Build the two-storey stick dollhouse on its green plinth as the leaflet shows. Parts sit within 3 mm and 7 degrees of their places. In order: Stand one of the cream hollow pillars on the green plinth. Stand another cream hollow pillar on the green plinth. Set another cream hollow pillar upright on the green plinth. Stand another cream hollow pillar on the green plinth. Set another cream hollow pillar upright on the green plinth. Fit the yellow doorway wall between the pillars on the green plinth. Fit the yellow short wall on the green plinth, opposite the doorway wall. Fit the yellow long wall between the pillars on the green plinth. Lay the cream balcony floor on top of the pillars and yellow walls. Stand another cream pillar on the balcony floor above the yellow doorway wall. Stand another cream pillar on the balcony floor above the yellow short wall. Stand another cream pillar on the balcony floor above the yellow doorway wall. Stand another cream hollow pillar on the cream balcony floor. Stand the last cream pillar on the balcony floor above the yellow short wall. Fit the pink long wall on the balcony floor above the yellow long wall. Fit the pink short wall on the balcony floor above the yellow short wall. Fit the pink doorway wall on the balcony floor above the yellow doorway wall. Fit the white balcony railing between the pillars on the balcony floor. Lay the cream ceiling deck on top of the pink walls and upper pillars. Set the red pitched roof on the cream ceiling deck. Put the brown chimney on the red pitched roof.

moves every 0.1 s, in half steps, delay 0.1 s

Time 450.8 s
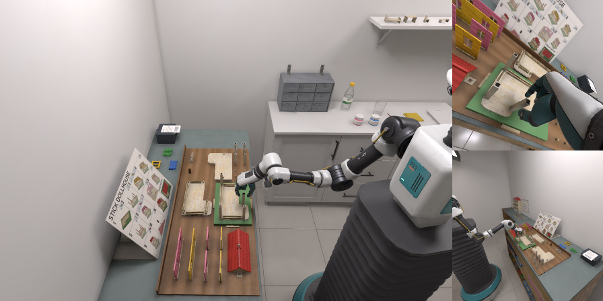C540 R519752475496600501400496507016t515525624i515569625m506543570r490541562l478540557e623724473

R502456519m500500502r500500502l500500502
R505460544m500500502r500500502
R507476576499500498500m500500502r500500502
R508492598m500500502
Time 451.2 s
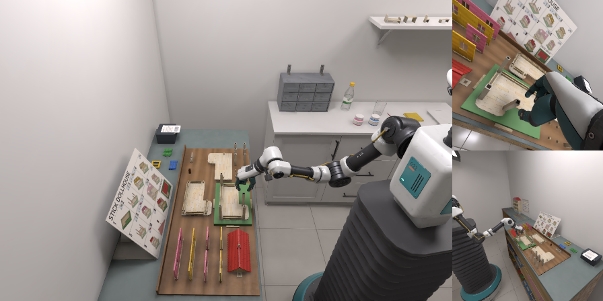C540 R520745482496600501400496507016t515525624i515569626m506543572r490541565l478540559e623721484

R510498610l501499501
R510500610m500501502
R509500608500500500500m500501501
R508502607501500497500
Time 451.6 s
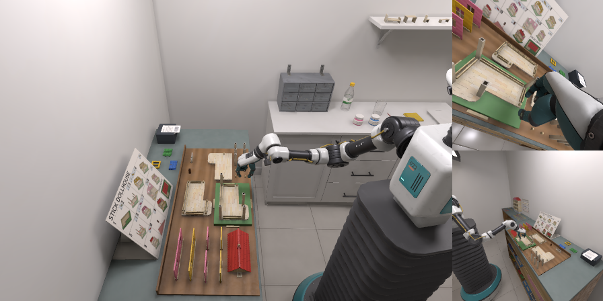C540 R521745502497600500400497507016t515525624i515569626m506543574r490541566l479539560e626713501

R509502608
R507500609501500497500
R508500611
R509502608
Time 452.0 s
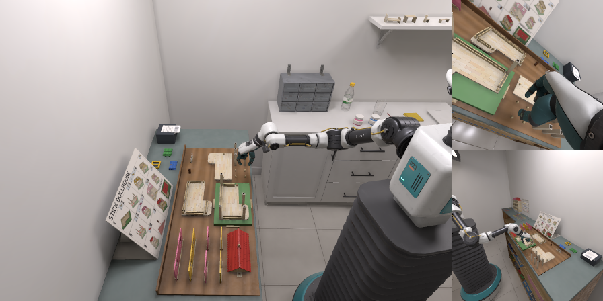C540 R523746525499600500400499507016t515525624i515569626m506544574r490541566l479539560e628701514

R509502600
R509502584
R506502565
R505504548502502499500
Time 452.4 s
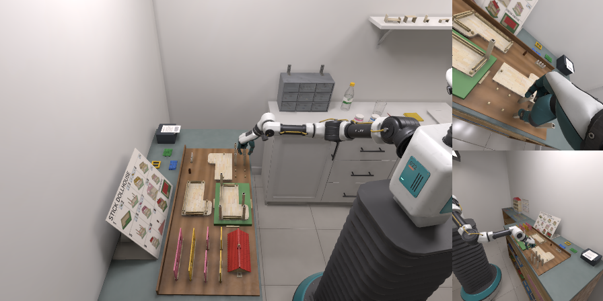C540 R525748547499600500400499507016t515525624i515569626m506544574r490541566l479539560e626694519

R503508525
R503510507
R502506499
hold
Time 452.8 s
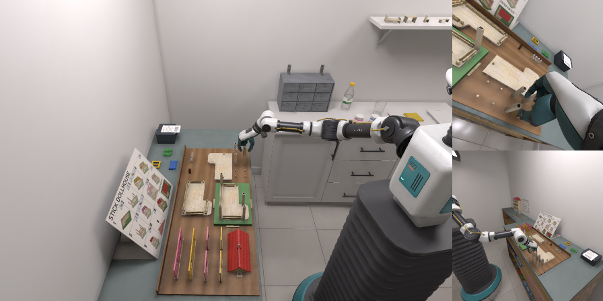C540 R525750554499600500400499508016t515525624i515569626m506544574r490541566l479539560e622693518

hold
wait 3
R503494496
hold
hold
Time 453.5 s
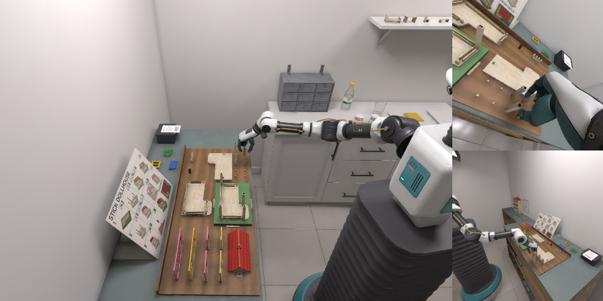C540 R525750554499600501400499508016t515525624i515569626m506544574r490541566l479539560e622693518

hold
R504522498499498498500t500505500i500494500
R505544497
R502546495t500505500i500494500
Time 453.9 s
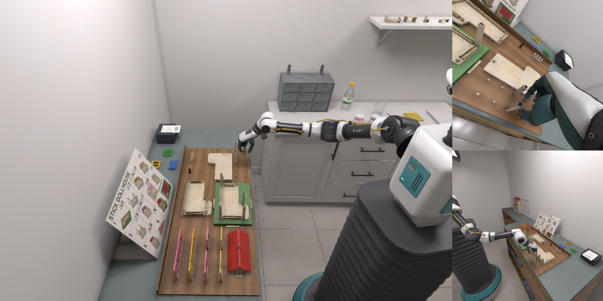C540 R526753554500600500400500507012t515528625i515565626m506544574r490541566l479539560e621694517

R501528497500500500500t500505500i500494500
R501512497t500505500i501494500
Rt500505500i501494500
Rt500505500i501494500
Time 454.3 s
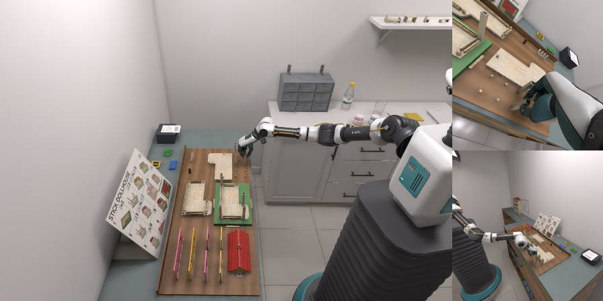C540 R525760554500600500400500507003t515533625i516559626m506544574r490541566l479539560e618696514

Rt500504498i500495498l500500499
Rt501507497i501492496m500500497r500500497l500500498
R504496498l501500497
R504494498t501509498i501491498m500500497r500500497
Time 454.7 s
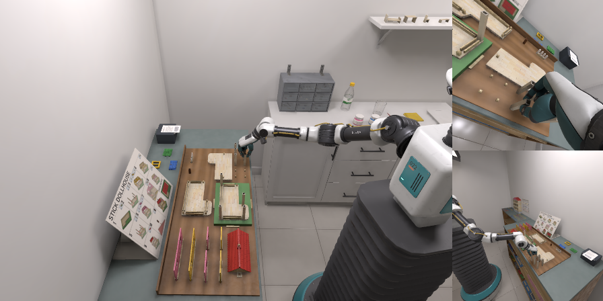C540 R526760554500600500400500507001t515534624i516557625m506544573r490541564l479539558e618696514

R503482496m500500497r500500497l501501497
R502470495m500500497r500500497
R499460483
R495458465m500500497r500500497l500500498
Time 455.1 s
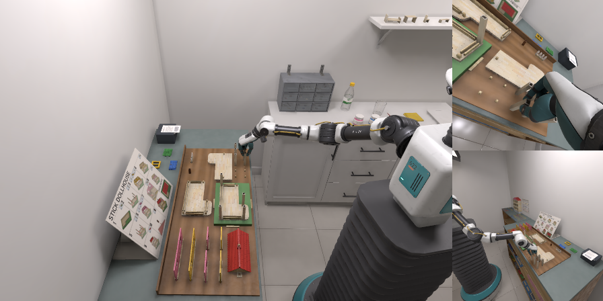C540 R526756553500600500400500507001t515534625i516557626m506544569r490541561l479540555e619696515

R486462433
R479470408500498500500
R474476393499496503500m500501498r500501499l500501499
R472476389
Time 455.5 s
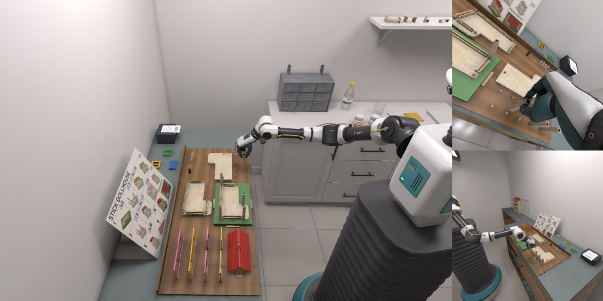C540 R522749539500600500400500506001t515534625i516557626m507544566r490540558l479540553e623698515

R472480389499498503500
R473480391499500503500r499501499
R477484405
R482490424500502500500
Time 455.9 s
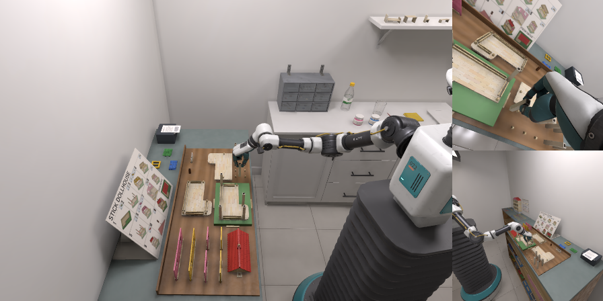C540 R516746517498600500400498505002t515534625i516557626m506545565r490542558l479541552e621706506

R489500452
R495508476
R500506491
hold
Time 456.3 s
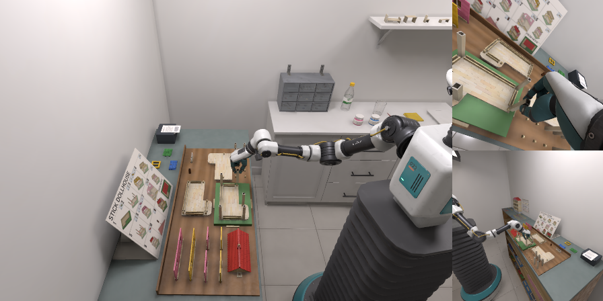C540 R513747508498600500400498506002t515534625i516557626m507545565r490542557l479541552e617711497

hold
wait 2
R501496497501500502500
R500498500500502504500
R500502500500502504500
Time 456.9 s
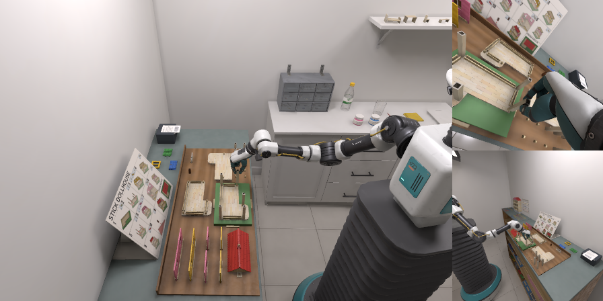C540 R513747508497600500400497506002t515534625i516557626m506545565r490542557l478541552e618711497

R502504499
R503508496501500502500
R501508497
R501508497
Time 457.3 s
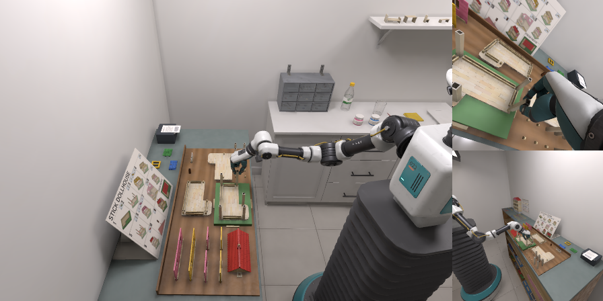C540 R513748508495600500400496507002t515534625i516557626m506545565r490542557l478541552e618711497

R501508497
R503508496
R504508498
R502508499
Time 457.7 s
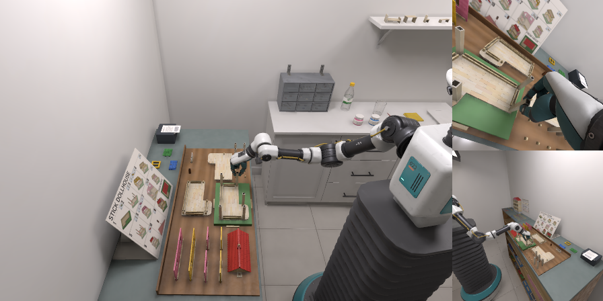C540 R513751508495600500400495507002t515534625i516557626m506545565r490542557l478541552e618712496

R502510499
R501506497
hold
R502498499
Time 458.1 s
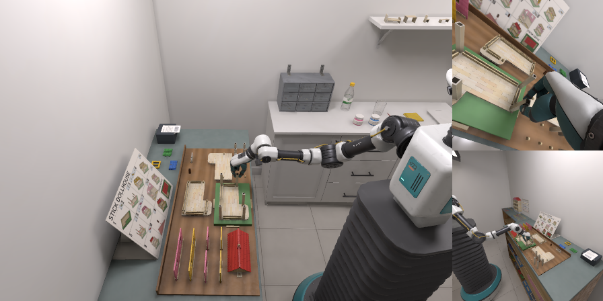C540 R513753508495600500400495507002t515534625i516557626m506545565r490542557l478541552e618713495

hold
hold
hold
hold
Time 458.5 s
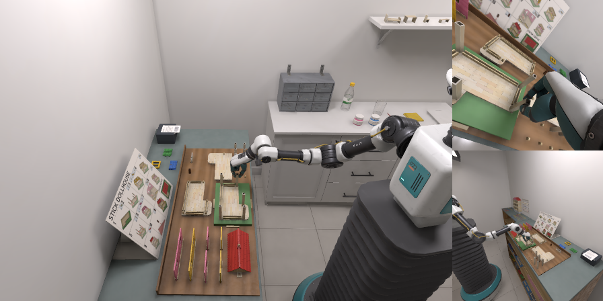C540 R513754508495600500400495507002t515534625i516557626m507545565r490542557l478541552e618713495

R502498499
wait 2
Rt501507498i501492497
Rt501503499i501497499
Rt500499500i500501500
Rt500497500i500503500
Rt500495500i499505500
Rt500489500i499513499m500500502r500499502l500500502
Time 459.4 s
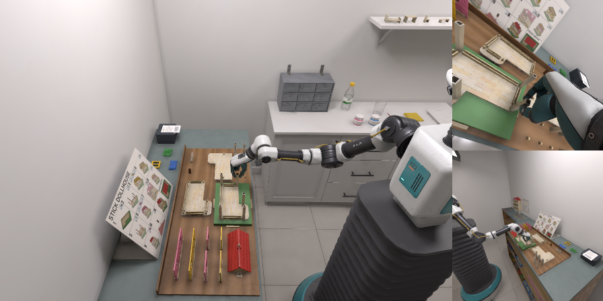C540 R513754508495600500400495507006t515531625i516560626m507545565r490542557l478541552e619713496

Rt500494500i499510499r500499504l500500503
Rm500498505l500499503
Ri500501500m500499504l500500502
Ri500499500r500500502l500500502
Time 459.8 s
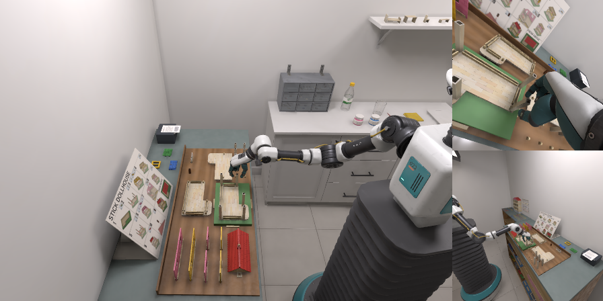C540 R513754508495600500400495507017t515525625i515569625m507544569r490541561l478540555e619713496

Rm500500502
R502494499m500500502r500500502l500500502
R502492499m500500502r500500502
R502482499m500500502r500500502l501500501
R501468497m500500502r500500502
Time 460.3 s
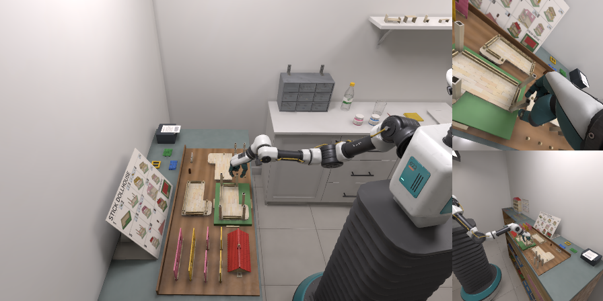C540 R513753508495600500400495507016t515525625i515569625m507544572r490541564l478540558e619712496

R500452491l501499501
R501440484500504500500r500499501
R498440468500510500500
R494450450501514502500
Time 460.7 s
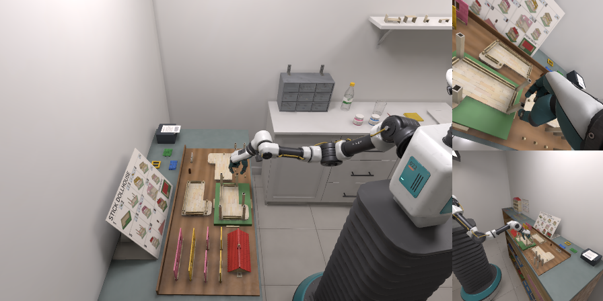C540 R513743506495600500401495509016t515525625i515569625m507543574r490540566l479539559e617711496

R492464435501514502500
R492476431501514502500
R492486440500510500500
R495494456500508500500
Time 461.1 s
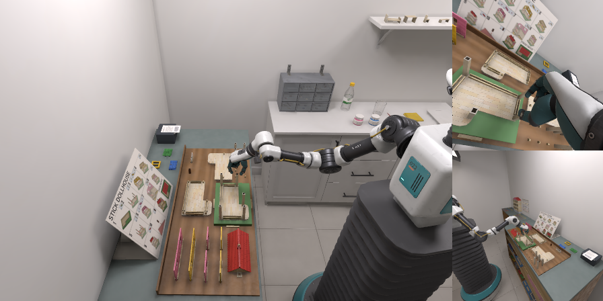C540 R511737494494600501402494519016t515525625i515569625m507543574r490540566l479539559e613716484

R498496477
R502498490
hold
hold
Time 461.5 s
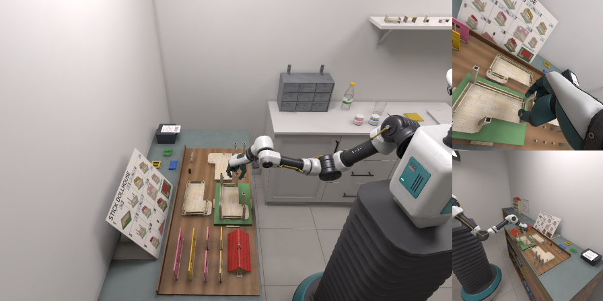C540 R510737489494600501403494522016t515525625i515569625m507543574r490540566l479539559e612716481

B500501503
B502506513
B505513530
B508519547
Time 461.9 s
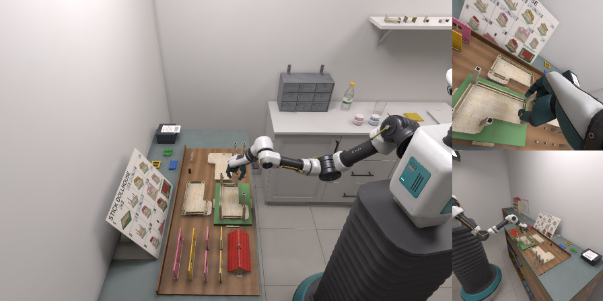C540 R509737487494600501402494520016t515525625i515569625m507543574r490540566l479539559e611716479

B510524559
B511528566
B511528566
B510526561
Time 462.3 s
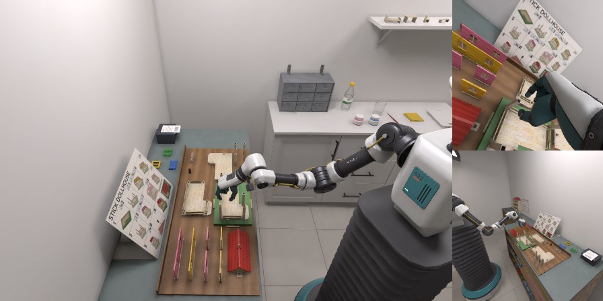C540 R495737444494600500400494502016t515525625i515569625m507543574r490540566l479539559e596717453

B508522553
B506516538
B503508520
hold
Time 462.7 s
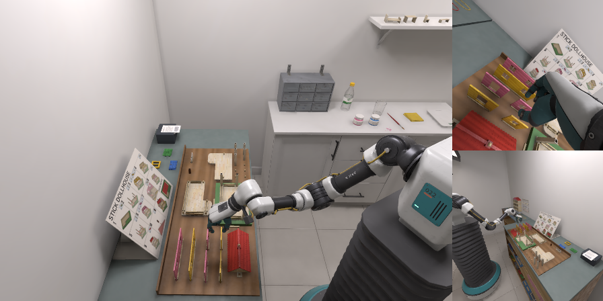C540 R491737411494600499401494488016t515525625i515569625m507543574r490540566l479539559e590716438

hold
hold
hold
hold
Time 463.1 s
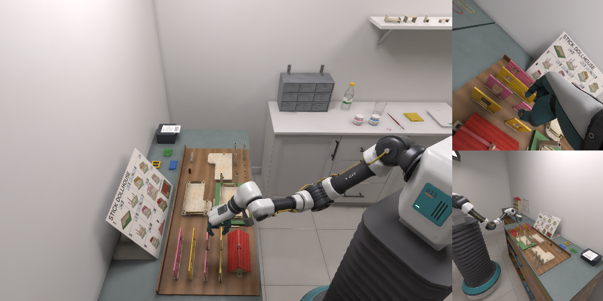C540 R490737413494600499401494488016t515525625i515569625m507543574r490540566l479539559e590716438

hold
hold
hold
hold
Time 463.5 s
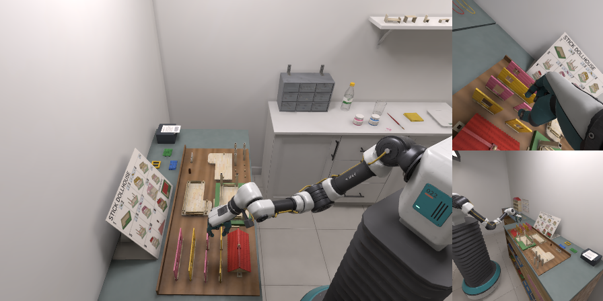C540 R491737411494600499401494488016t515525625i515569625m507543574r490540566l479539559e590716438

hold
hold
Rt500496501i500506502m499500505r500500502
Rt500484502i501518502m499504523r500499515l501497507
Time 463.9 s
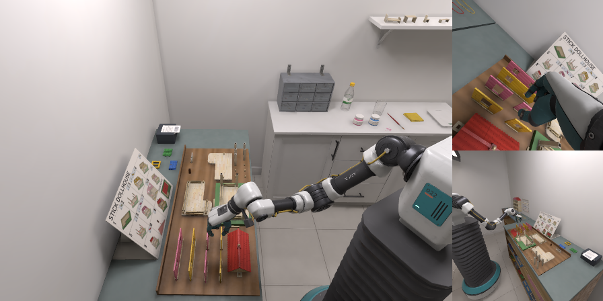C540 R490737412494600499401494488018t515524625i515571626m506543575r490540566l479539559e590716438

Rt500472500i501529500m497526544r499510540l500502529
Rt500470497i505528497m497550542r497548552l496528546
Rt500479496i505518496m497556524r498560536l493558536
Rt500489498i504507498m501532506r499550512l494556513
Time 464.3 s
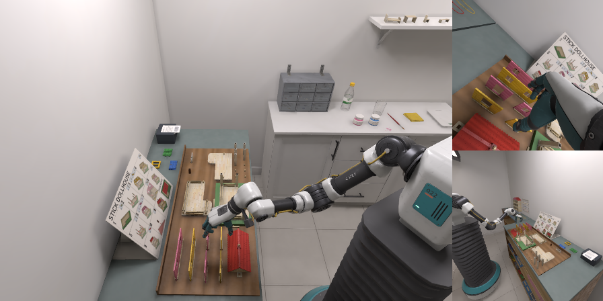C540 R490737412494600499401494488089t515492624i519601625m503590625r487581623l476567608e590716438

Rm501517500r500524500l497533496
Rr500511499l500513495
Rr500505499l499507497
Rt500509502i500497501m500495500r500497499l499500500
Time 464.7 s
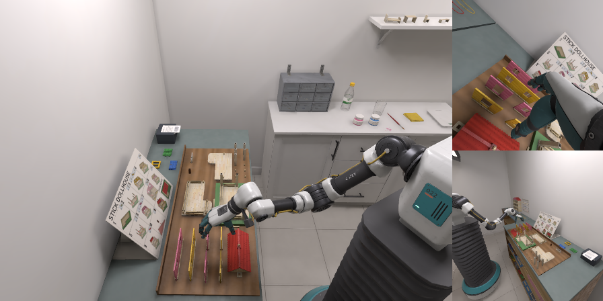C540 R490737412494600499401494488096t515488623i521603625m504606625r487606622l473601604e590716438

R505500491500502500500t500517501i500489500m500488500r500489499l500491504
R505504482500504500500t500515501m500488500r500489500l500489505
R508512470501506502500t500511500i500491499m500488500r500488500l500488503
R511518457501508502500t500512500i500490500m500488500r500488500l500487501
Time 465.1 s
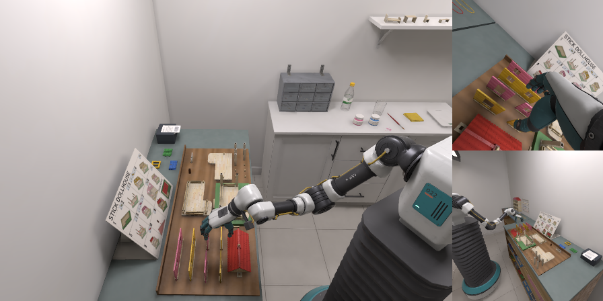C540 R491739409494600499401494490072t515505624i521591625m504592625r487593622l472588609e591718434

R514526449501510502500t500513500i500488500m500488500r500488500l500489500
R512528446500512500500t500511500i500488500m500488500r500488500l500490499
R512528450500512500500t500510500i500488500m500488500r500488500l500490500
R510526460501510502500t500509500i500488500m500488500r500488500l500495500
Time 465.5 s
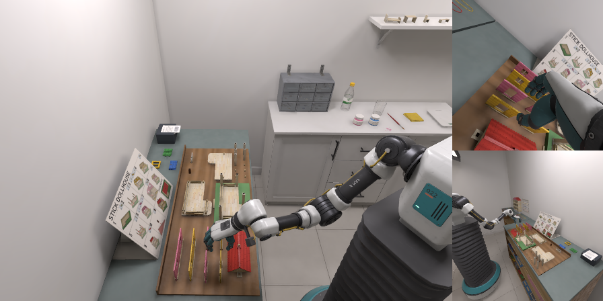C540 R493745398494600500400494498042t515519625i521576625m504576625r487577622l472573609e594720422

R508522474501508502500t500502500i500496500m500496500r500494500l500499500
R506518489t501509498i500495499m500497499r500494500l500498500
R503510496t500502500i500496500m500496500
Rt501509498i500495499m500497499
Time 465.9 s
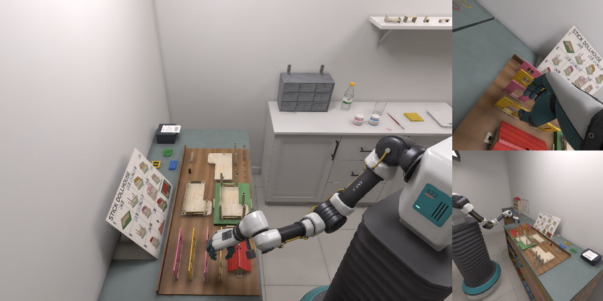C540 R494750395493600501400493502026t515527624i521568625m504569625r487568622l472570609e596720418

Rt502521493i500488497m500493498
Rt500502500i500498500m500499500
Rt500507498i500496499m500497500
Rt499488504i500506502m500502502
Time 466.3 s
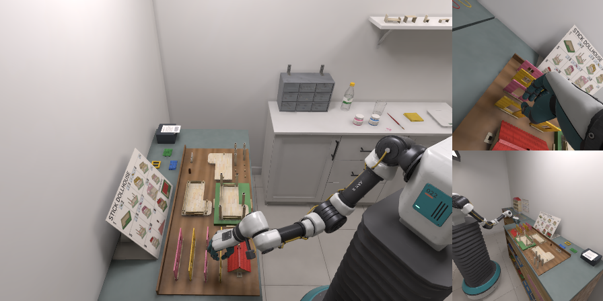C540 R494750395493600500400493502012t516537622i521561624m504565624r488567622l472569609e596720418

Rm500501501
R502494499
hold
hold
